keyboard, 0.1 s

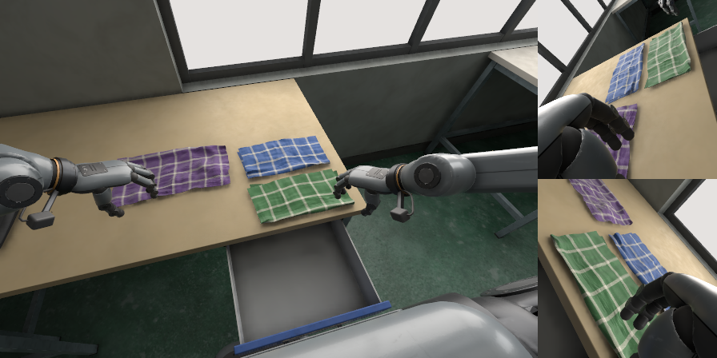R 213 518 322, 0 100 0, -66 0 75, 57, tips 16 10 123, 27 84 125, 6 84 124, -16 84 121. L -297 460 287, 4 100 3, -72 5 -69, 59, tips 17 -9 124, 27 -85 125, 6 -85 125, -16 -85 121. Base. Head -14 52. Camera 1352, 0 80 61, 100 0 0

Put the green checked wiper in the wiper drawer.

R> a9 f1 w9 q5 x1
